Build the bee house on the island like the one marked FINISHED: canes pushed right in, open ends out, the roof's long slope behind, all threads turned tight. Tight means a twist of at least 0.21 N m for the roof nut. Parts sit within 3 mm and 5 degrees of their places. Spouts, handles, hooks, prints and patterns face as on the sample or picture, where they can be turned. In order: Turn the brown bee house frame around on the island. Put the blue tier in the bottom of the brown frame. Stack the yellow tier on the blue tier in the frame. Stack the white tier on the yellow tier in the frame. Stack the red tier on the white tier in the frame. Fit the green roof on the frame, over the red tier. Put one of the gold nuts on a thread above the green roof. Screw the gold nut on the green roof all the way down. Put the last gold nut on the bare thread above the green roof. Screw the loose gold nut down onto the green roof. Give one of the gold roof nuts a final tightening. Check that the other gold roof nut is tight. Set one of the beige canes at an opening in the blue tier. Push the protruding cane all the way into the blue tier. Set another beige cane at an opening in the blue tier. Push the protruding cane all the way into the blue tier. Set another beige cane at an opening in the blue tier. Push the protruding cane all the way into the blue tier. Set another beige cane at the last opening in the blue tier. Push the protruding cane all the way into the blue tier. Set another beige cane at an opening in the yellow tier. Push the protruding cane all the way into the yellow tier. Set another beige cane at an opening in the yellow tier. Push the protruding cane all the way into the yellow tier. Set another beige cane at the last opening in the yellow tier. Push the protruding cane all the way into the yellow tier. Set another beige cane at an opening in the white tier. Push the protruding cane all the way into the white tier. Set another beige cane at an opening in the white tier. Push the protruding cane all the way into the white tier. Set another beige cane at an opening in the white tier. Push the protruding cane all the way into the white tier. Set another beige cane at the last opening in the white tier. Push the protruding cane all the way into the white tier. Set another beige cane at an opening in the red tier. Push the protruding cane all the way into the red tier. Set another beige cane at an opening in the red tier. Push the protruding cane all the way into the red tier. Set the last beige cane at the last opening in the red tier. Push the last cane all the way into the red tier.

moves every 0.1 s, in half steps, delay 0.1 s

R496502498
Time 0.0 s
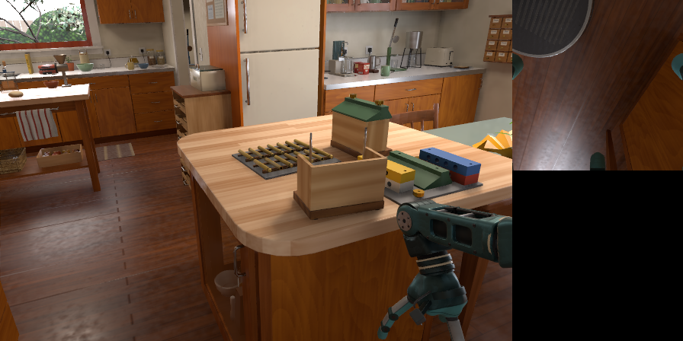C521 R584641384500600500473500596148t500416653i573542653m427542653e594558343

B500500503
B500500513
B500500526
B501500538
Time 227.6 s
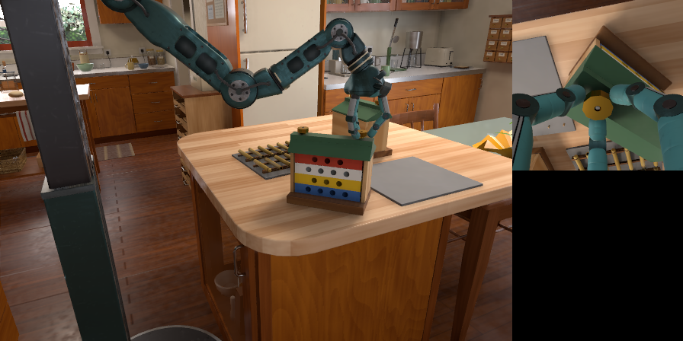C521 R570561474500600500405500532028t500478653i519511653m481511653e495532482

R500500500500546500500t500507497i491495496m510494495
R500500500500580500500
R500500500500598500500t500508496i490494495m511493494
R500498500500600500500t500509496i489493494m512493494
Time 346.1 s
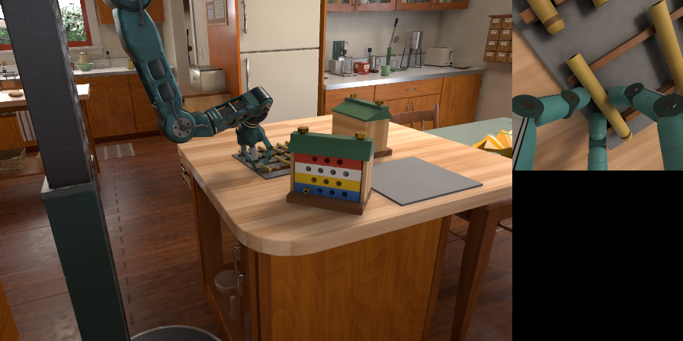C521 R505607543523596512583487445017t500484651i516509651m487507650e450557494

Rt500502501i503502501
Rm494504503
Rt500503501
Rt500503498i493496497m506496497
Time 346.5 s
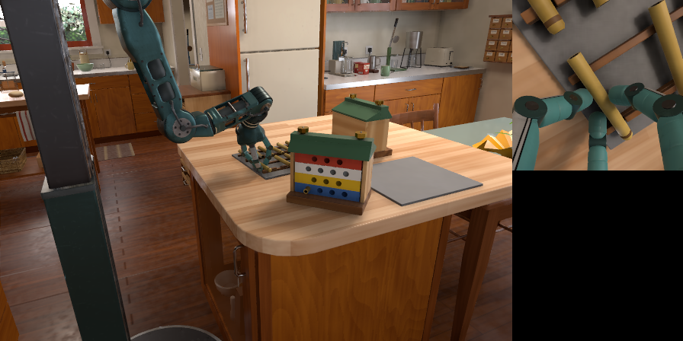C521 R505607543523596512583487445021t500486652i519511652m483510652e450557494

Rt500507496i486492494m513492494
Rt500510494i482490491m517490491
hold
hold
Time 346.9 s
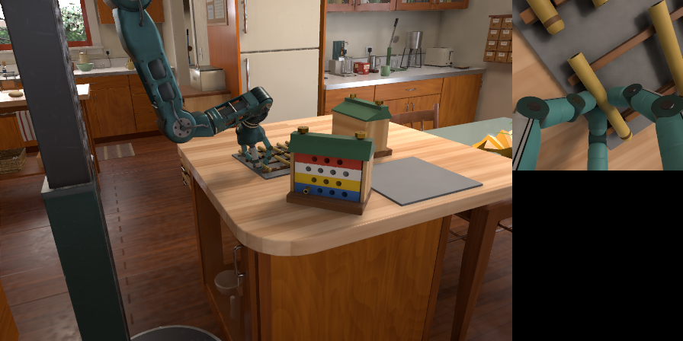C521 R505607543523596512583487445009t500491649i517510652m492504649e450557494

hold
R500496500t500502499i488493495m504498498
R500492500
R500488500
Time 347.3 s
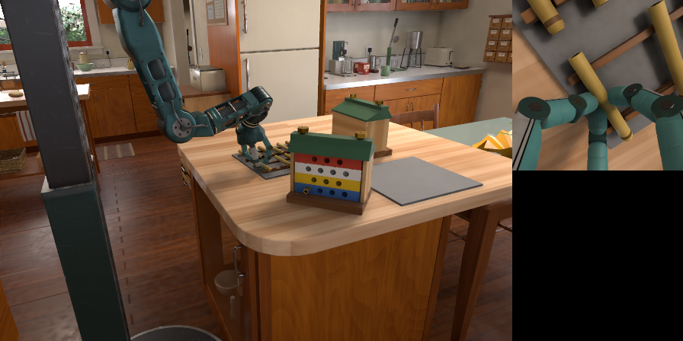C521 R505606543523596512583487445009t500491649i517510652m492504649e450557494

R500484500
R500482498
R500480498
R500474490500494494500
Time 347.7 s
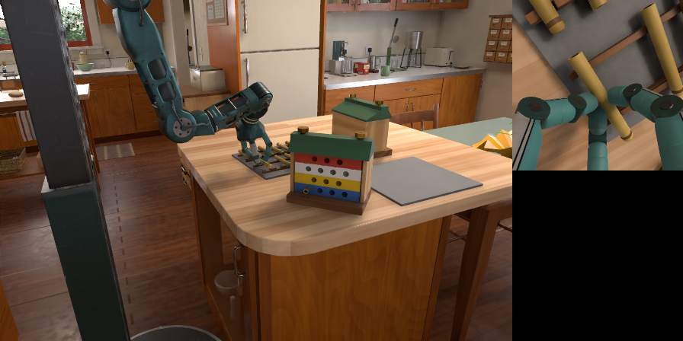C521 R505602543523596512583487445009t500491649i517510652m492504649e450557494

R500470480500488484500
R500484462498478472500
R499502446496466464500
R499510430490456458500
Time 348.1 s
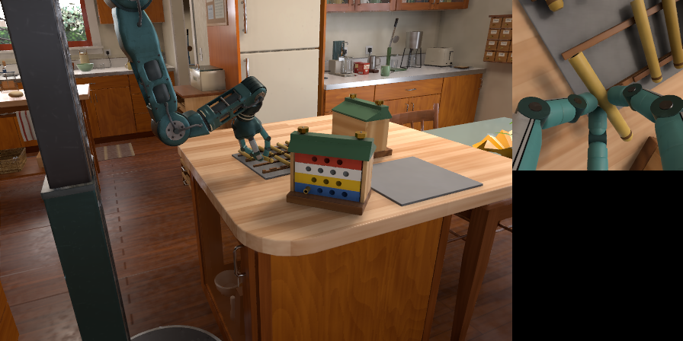C521 R506599535539591517587471459009t500491649i517510652m492504649e442559489

R501510418482450458500
R501506412472448462500
R501502408466448466500t500504498i486492492m506496496
R501498402462448472500t500505497i484491491m508495495
